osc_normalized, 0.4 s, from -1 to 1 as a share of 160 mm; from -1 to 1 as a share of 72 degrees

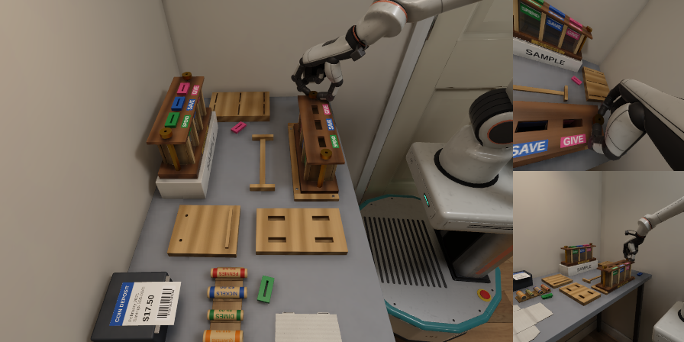R 523 -120 132, 3 -1 -100, 88 -48 3, 10, tips 25 45 154, 25 88 155, 9 64 89, -15 61 79, -31 60 72. Base. Camera 609 644 620, 9 -67 -73, -99 -10 -3

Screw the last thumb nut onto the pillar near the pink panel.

[-0.008, 0.003, 0.000, 0.004, -0.002, -0.280, 1.00, 0.000, 0.000, 0.000, 0.000, 0.000, 0.000, 0.000, 0.000, 0.000, 0.000, 0.000, 0.000, 0.000, 0.000, 0.000, 0.000, 0.000, 0.000]
